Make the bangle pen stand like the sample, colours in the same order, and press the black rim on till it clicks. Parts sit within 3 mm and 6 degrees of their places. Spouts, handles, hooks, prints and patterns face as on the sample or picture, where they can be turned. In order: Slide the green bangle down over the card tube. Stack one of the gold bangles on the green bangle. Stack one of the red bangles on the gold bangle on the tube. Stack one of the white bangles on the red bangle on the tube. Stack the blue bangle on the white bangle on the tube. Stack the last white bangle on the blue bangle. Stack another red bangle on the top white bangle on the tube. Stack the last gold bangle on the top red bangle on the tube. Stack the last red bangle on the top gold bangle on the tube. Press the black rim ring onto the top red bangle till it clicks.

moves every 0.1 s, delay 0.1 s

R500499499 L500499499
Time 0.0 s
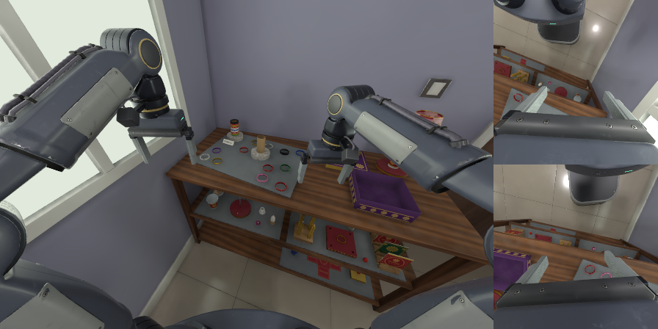C539 R554589339500600500400500501110e576541265 L450567333500600500400500502110e428541265

B503501499
B512502497
B525504495
B538505493
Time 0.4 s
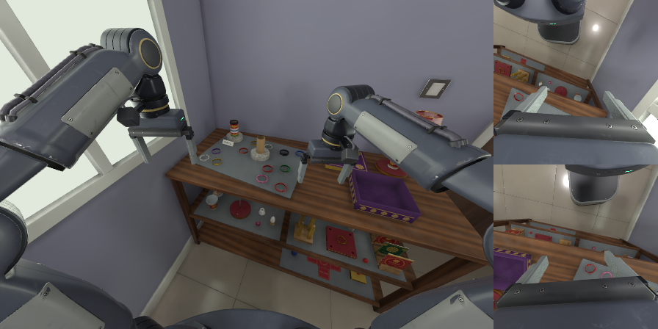C538 R554589340500600500400500501110e576541265 L450566333500600500400500502110e428541265

B548507490
B556508488
L500500499 B562509486
B566510486
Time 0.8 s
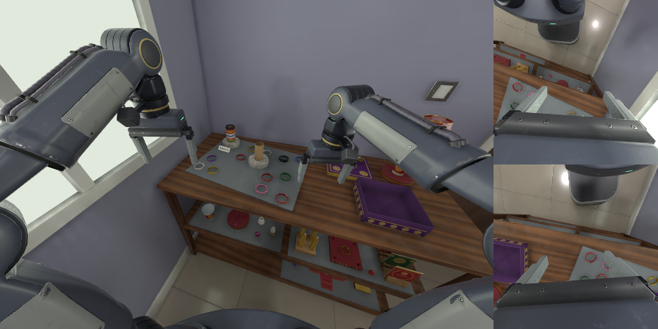C538 R554589340500600500400500501110e576541265 L450567333500600500400500502110e428541266

B568510486
B568510486
B563509487
B555508488
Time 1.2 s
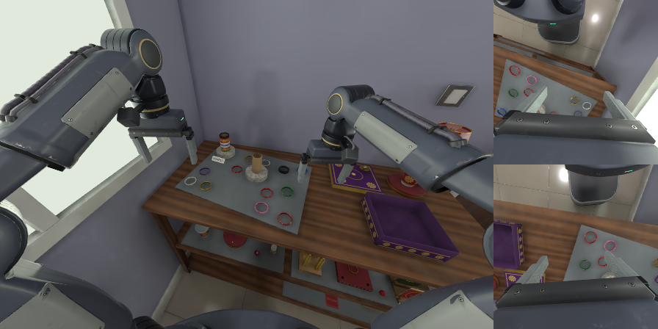C539 R554589339500600500400500501110e576541264 L450567333500600499400500502110e428541265

B547507490
B539506492
B526504495
B513502497
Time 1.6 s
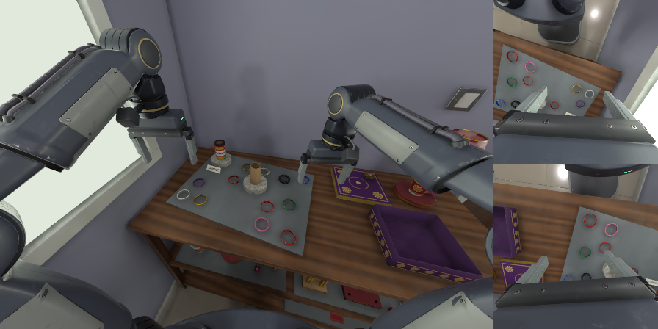C539 R554589339500600500400500501110e576541264 L450567332500600499400500502110e428541264

hold
hold
hold
R500501501
